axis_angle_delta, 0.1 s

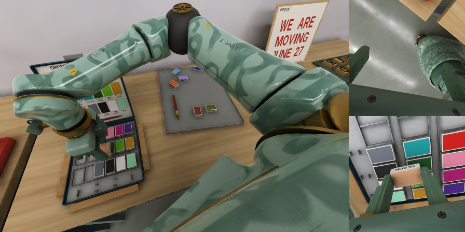R 420 16 64, -1 -2 -100, 94 -34 0, 43. L 324 403 193, 0 0 -100, 0 -100 0, 110. Base. Head -39 53. Camera 162 -47 435, 47 -38 -80, -63 -78 0

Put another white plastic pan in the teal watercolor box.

right position: -0.8 4.5 -0.3; rotation: 0.25 -0.18 -0.95 1.9; gripper: 3.0
left position: 0.0 0.0 0.0; rotation: -0.99 -0.12 0.03 0.1
base: 0.0 0.0 0.0
head: 0.2 0.0
